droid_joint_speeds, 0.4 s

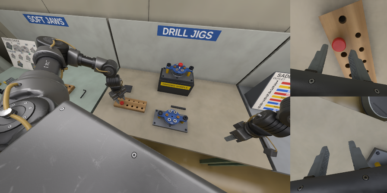R joints 98 45 -115 119 -70 -5 115, 441 -310 170, 0 0 -100, -73 68 -1, 40. L joints 87 59 -118 116 -62 -14 36, 396 397 92, 0 0 -100, 95 -30 0, 42. Torso joints 828. Base. Head 28 54. Camera 115 34 714, 52 28 -81, 47 -88 0

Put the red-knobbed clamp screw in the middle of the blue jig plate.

[0.00, 0.00, 0.00, -0.01, 0.00, 0.00, 0.00, 0.64, -0.07, -0.03, 0.00, -0.06, 0.06, -0.03, -0.04, 0.62, 0.000, 0.000, 0.000, 0.000, 0.00, 0.00]
